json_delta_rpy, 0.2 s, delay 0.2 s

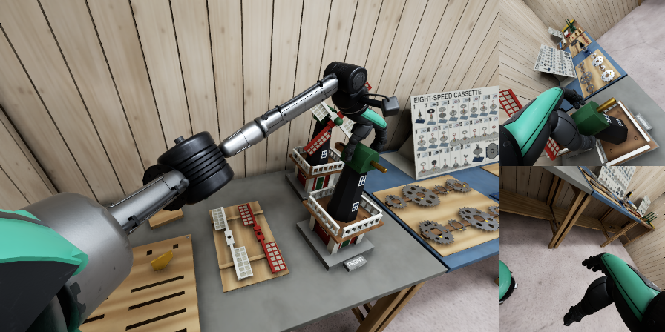R 115 -449 791, 1 1 -100, 100 0 1, 96, tips 15 -12 123, 21 106 124, 4 106 125, -13 107 122, -28 104 102. L 642 22 1166, 2 2 -100, -77 63 0, 64, tips 15 -7 125, 24 -86 125, 7 -86 125, -10 -41 61, -22 -40 55. Base. Head 29 34. Camera 84 42 1467, 72 40 -57, 48 -88 -1

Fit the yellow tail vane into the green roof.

{"left": {"position": {"x": -0.2, "y": -0.5, "z": 23.4}, "grip": 0.50, "thumb": {"thumb_x": 0.0, "thumb_y": -8.6, "thumb_z": 0.0}, "index": {"index_x": -0.1, "index_y": 9.2, "index_z": 0.0}, "middle": {"middle_x": 0.0, "middle_y": 9.5, "middle_z": 0.2}, "ring": {"ring_x": 0.0, "ring_y": 0.6, "ring_z": 1.2}}}
